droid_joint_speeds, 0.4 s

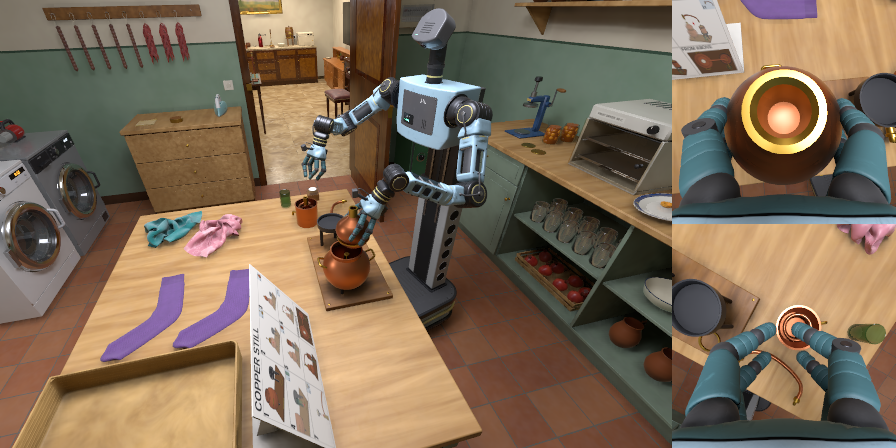R joints 37 38 -40 109 43 -89 120, 528 -172 257, 38 11 -92, 26 -97 -1, 14, tips 19 -15 131, 19 15 131, -19 22 131, -19 -23 131. L joints 18 29 -8 104 -142 80 -96, 570 257 249, 54 -22 -81, -37 -93 1, 107, tips 19 61 132, 19 -62 132, -19 -65 131, -19 63 132. Torso joints 812. Base. Camera 1026 999 867, -38 -73 -57, -88 48 -2

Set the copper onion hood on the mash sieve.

[0.00, 0.00, 0.00, 0.01, 0.00, 0.00, 0.00, 0.87, 0.000, 0.000, 0.000, 0.000, 0.000, 0.000, 0.000, 0.000, 0.000, 0.000, 0.000, 0.000, 0.10, -0.07, -0.02, -0.18, -0.05, -0.05, -0.04, 0.18, 0.000, 0.000, 0.000, 0.000, 0.000, 0.000, 0.000, 0.000, 0.000, 0.000, 0.000, 0.000, 0.000, 0.000, 0.000, 0.000]
